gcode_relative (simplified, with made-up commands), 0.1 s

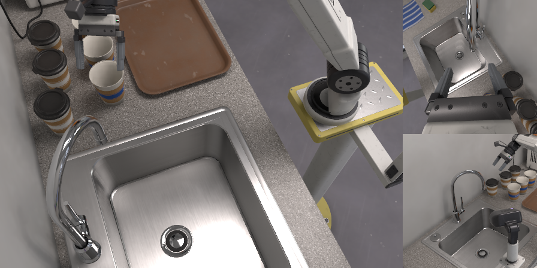R 623 -126 341, 28 66 -69, 91 -42 -3, 68. Camera 632 430 973, -19 -46 -87, -93 36 1

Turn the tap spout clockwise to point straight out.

G91 G1 X0.7 Y-0.8 Z-0.3 A0.0 B0.3 C0.0 S68.0
